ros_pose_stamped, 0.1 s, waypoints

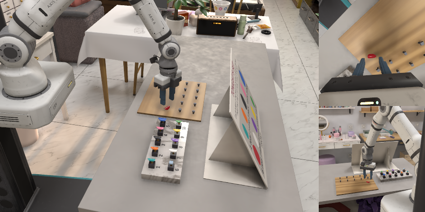R 562 128 53, 0 0 -100, 63 78 0, 41. Base. Camera 606 -848 699, -6 82 -57, 100 9 1
pose: {position: {x: 0.5616, y: 0.1278, z: 0.0527}, orientation: {x: 0.333, y: 0.943, z: -0.002, w: 0.001}}
gripper: {position: 0.0409}
base: {forward: 0.0000, left: 0.0000, turn_left: 0.000}

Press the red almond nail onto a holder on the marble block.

pose: {position: {x: 0.5625, y: 0.1272, z: 0.0501}, orientation: {x: 0.332, y: 0.943, z: 0.002, w: 0.002}}
base: {forward: -0.0005, left: 0.0000, turn_left: 0.000}
